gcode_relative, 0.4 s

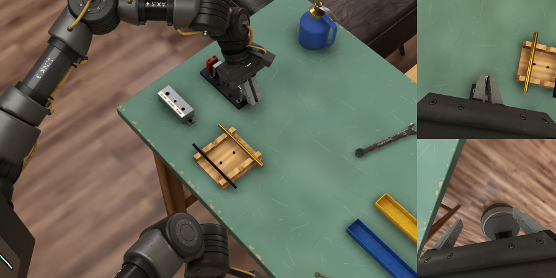R 521 80 57, 0 0 -100, 0 -100 0, 110. L 583 549 44, 29 -27 -92, -71 -71 -2, 7. Camera 587 -280 1231, -7 51 -86, 100 8 -4

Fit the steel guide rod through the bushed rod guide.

T1 G91 G1 X0.0 Y-0.1 Z0.0
T2 G91 G1 X-6.5 Y6.6 Z0.0 A0.0 B0.0 C0.0 S0.3
